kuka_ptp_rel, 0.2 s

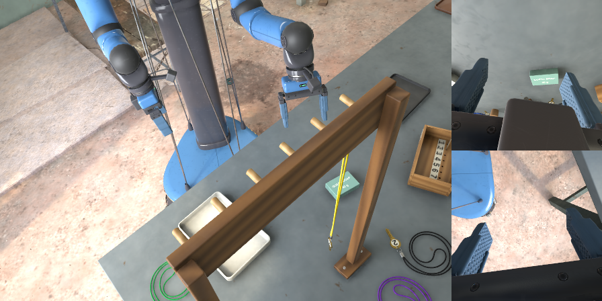R joints -18 -11 125 8 -105 101, 370 -94 981, 12 17 -98, 98 15 14, 94. L joints 14 -2 115 6 -93 163, 481 294 982, 36 -1 -93, 7 100 2, 94. Torso joints 801. Base. Camera 1169 86 1792, -62 -2 -79, 16 98 -15

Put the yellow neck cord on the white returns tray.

R: PTP_REL {A1 -0.05, A2 -0.03, A3 0.04, A4 -0.02, A5 0.00, A6 0.04}
SET_base({forward 10.9, left 0.0, turn_left -0.01})
